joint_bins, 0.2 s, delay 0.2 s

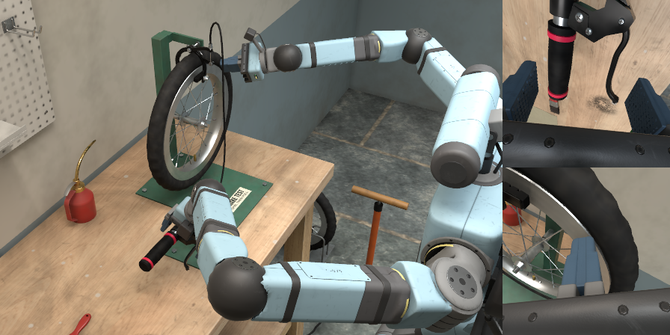R joints 102 41 -94 92 -142 35 -143, 799 -193 1257, 92 33 -22, 39 -80 45, 0. L joints 118 44 -124 106 83 -59 -26, 648 267 1057, 42 0 -91, -91 -1 -42, 94. Torso joints 281. Camera -29 1198 2139, 38 -70 -61, -88 -48 1

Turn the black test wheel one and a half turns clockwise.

128 126 127 124 129 126 127 0 127 127 128 127 128 128 127 255 128
